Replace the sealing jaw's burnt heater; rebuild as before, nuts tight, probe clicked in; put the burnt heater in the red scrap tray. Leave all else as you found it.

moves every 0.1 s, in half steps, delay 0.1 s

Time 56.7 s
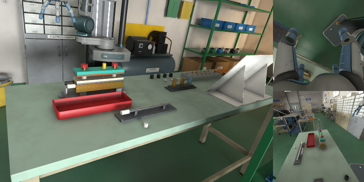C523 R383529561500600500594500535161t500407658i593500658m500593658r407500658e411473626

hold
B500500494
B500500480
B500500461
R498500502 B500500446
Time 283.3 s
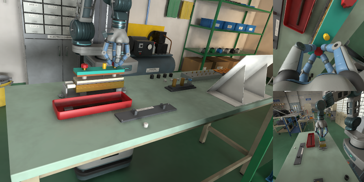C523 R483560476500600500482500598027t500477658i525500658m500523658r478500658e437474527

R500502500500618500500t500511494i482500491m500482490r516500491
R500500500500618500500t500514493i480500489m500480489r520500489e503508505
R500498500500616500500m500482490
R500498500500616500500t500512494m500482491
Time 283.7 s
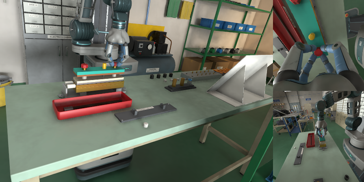C523 R483561476500600500562500579024t500478656i522500656m500520656r479500656e437475527

R500498500500618500500i482500491m500483491r518500490
R500496502500618500500
R500498502500616500500
R500498502500616500500
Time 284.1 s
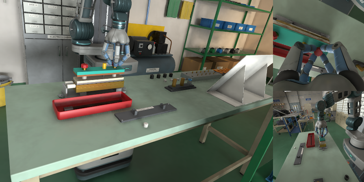C523 R483561476500600500600500507024t500478656i522500656m500520656r479500656e437475528

R500496502500618500500e503506505
R502498502502618500500
R502498502500616500500
R502498502500616500500
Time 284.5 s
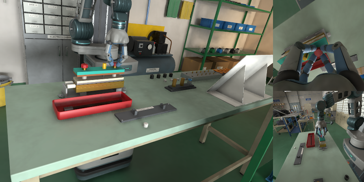C523 R483561475500600500571500430024t500478656i522500656m500521656r479500656e438476528

R502496502500616500500
R502498502500616498500e501506506
R502498502500616498500
R502496502500618500500
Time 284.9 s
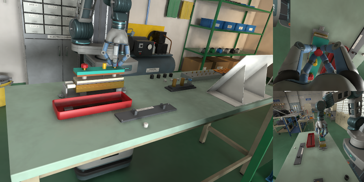C523 R483561475500600500495500400024t500478656i522500656m500521656r479500656e438476528

R504498503500616500500
R504498503500616500500
R504496503500616500500e503508507
R504498501500618500500
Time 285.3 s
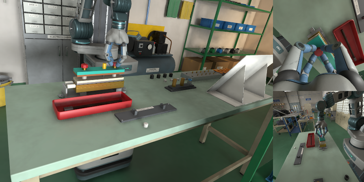C523 R483561476500600500422500437024t500478656i522500656m500521656r479500656e438477529

R504496501498618500500
R504498501498616500500
R502498500498612500500t500512494i483500492m499483492r519500490
R502496500500588498500
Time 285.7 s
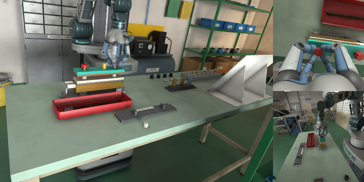C523 R483561476499600500401499516024t500478656i522500656m500521656r479500656e439478530

R502496500500562498500
R502498498500550500500e503506505
R502498498500548500500
R502496500500544500500e510518514
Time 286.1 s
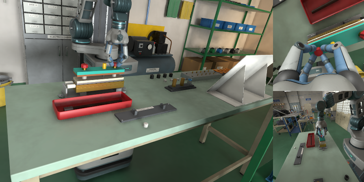C523 R483561476500600500419499559024t500478656i522500656m500521656r480500656e439479530

R502498500500526500500
R502498500498510500500
hold
hold
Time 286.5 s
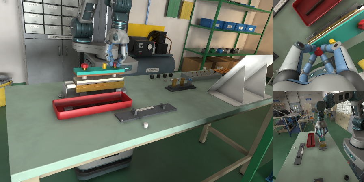C523 R483561476499600500430499572024t500478656i522500656m500521656r480500656e441481532

Rt500509495i487500493m499488494r515500492
R502498498500490498500t500503499i495500498m500496498r505500498
R502498498500452498500t500499500i501500500m500501500r499500500
R502498498500410500500t500497500i503500500m500503500r497500500
R502498500500386500500t500495500i504500500m500504500r496500500e492484489
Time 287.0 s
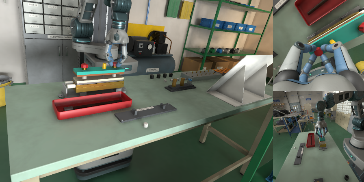C523 R483561476500600500422500562026t500477656i523500657m500522656r479500656e440481532

R500498500500382500500t500496500
R498500500500382500500t500498500i502500500
R500500500500384500500m500502500r498500500
R500500500500384500500t500499501i502500501m500503501r497500501
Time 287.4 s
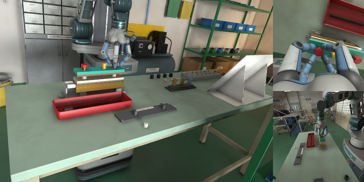C523 R483561476500600500401500484034t500473656i527500657m500526656r475500656e439478530

R498500500500384500500t500498501i502500501m500503501r496500501
R500500500500382500500t500497501i502500501m500503501e500500498
R500500500500382500500i502500500
R500500500500384500500
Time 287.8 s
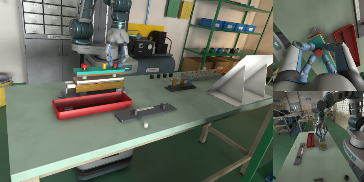C523 R483561476500600500446500416038t500471657i528500657m500529657r472500657e438477529

R500500500500384500500r499500500
R500500500500384502500
R500500500500382502500
R500500500500384500500e500502498
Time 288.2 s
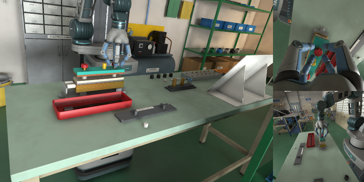C523 R483561476500600500527500404041t500470657i530500657m500530657r471500657e438476528

R500500500500384500500
R500500502500384500500
R502500500500382502500
R500500498500382502500
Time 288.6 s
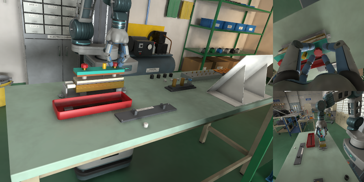C523 R483561476501600500590499456041t500470657i530500657m500530657r470500657e437475528

R500500500500384500500
R500500500500384500500
R500500500500382500500
R500498500500382500500e502502502
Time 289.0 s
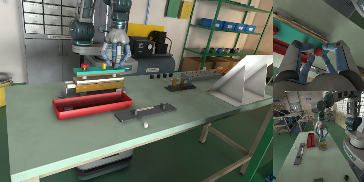C523 R483561476500600500593500538041t500470657i530500657m500530657r470500657e437475527

R500500500500384500500
R500500502500384500500
R500500500500384500500
R500500500500384500500
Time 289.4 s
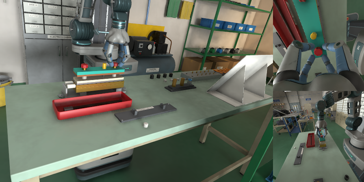C523 R483561476500600500533500594041t500470657i530500657m500530657r470500657e437474527

R500500500498390500500
R500500500498430500500
R500500500500472500500
R500500500
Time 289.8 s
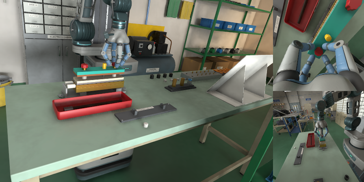C523 R483561476500600500463500593041t500470657i530500657m500530657r470500657e437474527

hold
hold
hold
Rt500505500i495500500m500494500r505500500
Rt500511500i489500500m500489500r511500500
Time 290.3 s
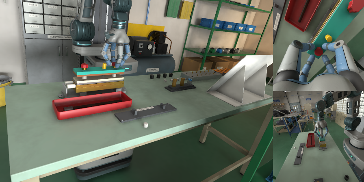C523 R483561476500600500461500592041t500470657i530500657m500530657r470500657e437474527

Rt500509500i492500500m500492500r508500500
R500500500500508500500t500504499i493500498m500493498r506500498
R500500500500548500500t500507496i487500493m500487493r511500494
R500500500500590500500t500511494i481500490m500481490r517500491
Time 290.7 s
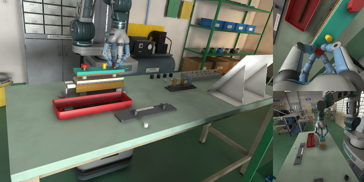C523 R483561476500600500463500593027t500478658i524500658m500523658r478500657e437474527

R500500500500612500500t500511494i481500490m500481490e501506506
R500498500500616500500t500512494i480500489m500480489r518500491
R500498502500616500500
R500498502500616500500
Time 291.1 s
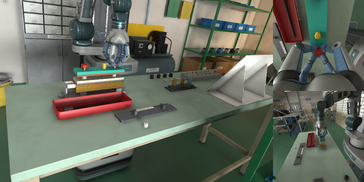C523 R483561476500600500534500594024t500478656i522500657m500521657r479500656e437475527

R500498502500618500500
R502498502500618500500
R502498502500616500500e504506503
R502498502500616500500
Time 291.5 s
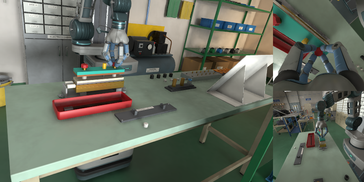C523 R483561475500600500593500537024t500478656i522500656m500521657r479500656e437474527

R502498502500618500500
R502498502502616500500
R502498502500616500500
R502498502500616500500e503506505
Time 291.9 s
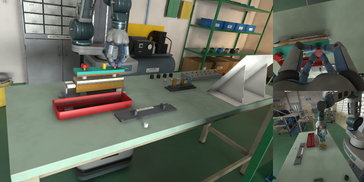C523 R483561475500600500589500455024t500478656i522500656m500521657r479500656e438475528

R502498502500616498500
R502498502500616498500
R504498501500618500500
R504498501500618500500
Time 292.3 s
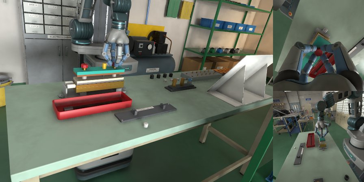C523 R483561476500600500527500404024t500479656i522500656m500521657r479500656e438476529

R504498501500616498500e501508504
R502498500500616498500
R502498500500616500500
R502498500500616500500
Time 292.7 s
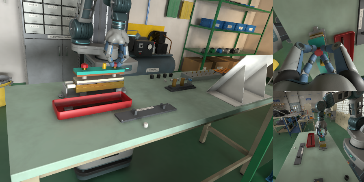C523 R483561476500600500446500416024t500479656i522500656m500521657r479500656e438477529

R502498500498618500500
R502498500498618500500e503506507
R502498500500618500500
R502498500500612498500
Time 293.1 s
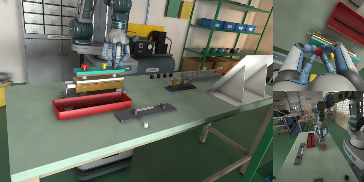C523 R483561476499600500401499485024t500479656i522500656m500521657r479500656e439478529

R502498500500588500500
R502498500498564500500
R502498500500550500500e503506507
R500498500500546500500
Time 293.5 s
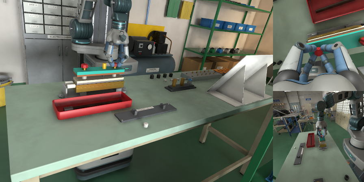C523 R483561476500600500412500548024t500479656i522500656m500521657r479500656e439478530

R500498500500542500500e510516514
R500498500500528500500t500510495i482499491m500482490r515499492
Rt500509496i484499493m500484492r513499494
Rt500508496i485499493m501485493r512499494
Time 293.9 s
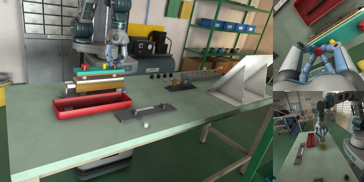C523 R483561476500600500430500571024t500478656i522500656m500521657r480500656e441481532

Rt500507497i486499494m501486493r511499495
Ri486499494m501486493r511499495
Rt500504499i493500497m500493497r506500498
Rt500501500i500500499m500499500r501500500
R500498500500474500500t500498500i502500500m500502500r498500500
R500498500500430500500t500496500i504500500m500504500r496500500
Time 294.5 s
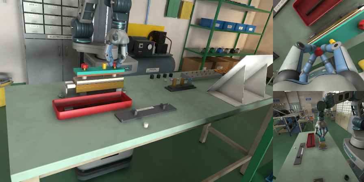C523 R483561476500600500430500571026t500478657i523500657m500522657r479500656e441481532

R500500500500396500500t500496499m500504499r496500499
R500500500500386500500i503500500
R500500500500384500500t500498500m500503500r497500500
R500500500500382500500t500498501i502500500m500503501r497500501
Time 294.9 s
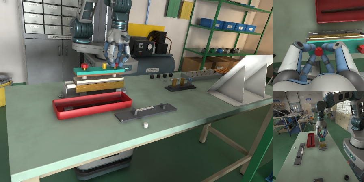C523 R483561476500600500401500516034t500474656i527500657m500526657r475500656e440479531

R500500500500382500500t500498501r497500501
R500500500500384500500t500498501
R500500500500384500500r498500501
R500500500500384500500m500501500
